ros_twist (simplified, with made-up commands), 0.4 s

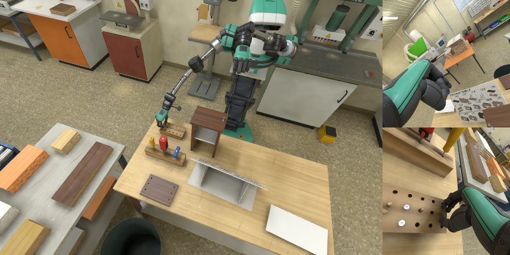R 635 -484 61, 0 0 -100, 94 -34 0, 17, tips 15 31 124, 24 63 125, 6 62 125, -10 40 66, -21 39 59. L 656 -64 646, 43 5 -90, -89 -16 -43, 0, tips 21 -44 80, 17 -47 124, 6 -44 75, -10 -40 66, -22 -39 60. Base. Camera 1412 -23 1209, -58 -18 -80, -34 94 3

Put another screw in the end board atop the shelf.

right_twist: {linear: {x: 0.001, y: 0.000, z: 0.006}, angular: {x: 0.00, y: 0.00, z: 0.00}}
right_gripper: {position: 0.009}
right_thumb: {thumb_x: 0.001, thumb_y: 0.010, thumb_z: 0.000}
right_index: {index_x: 0.000, index_y: -0.010, index_z: -0.001}
right_middle: {middle_x: 0.000, middle_y: -0.012, middle_z: 0.000}
right_ring: {ring_x: 0.000, ring_y: 0.000, ring_z: 0.000}
right_little: {little_x: 0.000, little_y: 0.000, little_z: 0.000}
left_twist: {linear: {x: 0.000, y: 0.000, z: 0.000}, angular: {x: 0.00, y: 0.00, z: 0.00}}
left_gripper: {position: 0.000}
left_thumb: {thumb_x: 0.000, thumb_y: 0.000, thumb_z: 0.000}
left_index: {index_x: 0.000, index_y: 0.000, index_z: 0.000}
left_middle: {middle_x: 0.000, middle_y: 0.000, middle_z: 0.000}
left_ring: {ring_x: 0.000, ring_y: 0.000, ring_z: 0.000}
left_little: {little_x: 0.000, little_y: 0.000, little_z: 0.000}
cmd_vel: {linear: {x: 0.000, y: 0.000}, angular: {z: 0.000}}
